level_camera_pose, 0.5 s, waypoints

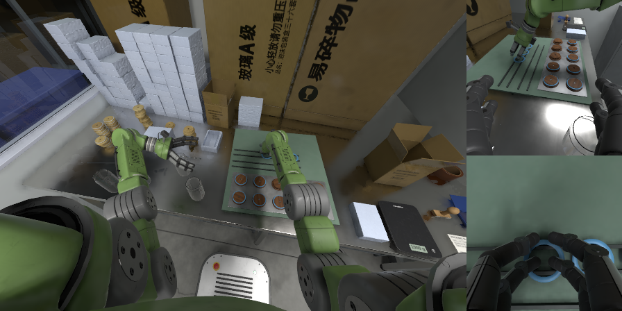R 203 707 585, 6 87 49, 99 0 -12, 9, tips 18 -13 147, 18 13 146, -18 13 147, -18 -13 147. L -176 532 422, 91 40 4, 4 0 -100, 126, tips 19 73 146, 18 -73 147, -18 -73 147, -18 73 147. Base. Camera 1510, 0 79 61, 100 0 0
R551677396506587549599500488009t500500500i500500500m500500500r500500500 L456633356591540504504500400126t500500500i500500500m500500500r500500500 B500500500

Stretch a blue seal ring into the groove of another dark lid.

R551680396506587550599501488011t501499500i500502500m500501500r500498500 L456633355
